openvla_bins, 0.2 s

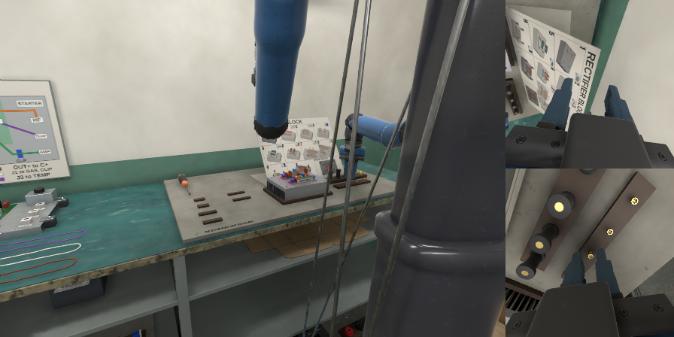R 411 28 1049, 0 96 29, 93 10 -34, 19. L 42 -278 1003, -1 65 76, -38 -70 60, 46. Base. Camera 386, -1 -96 -28

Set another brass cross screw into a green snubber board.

128 132 128 128 128 128 51 128 128 128 128 128 128 124 128 128 128
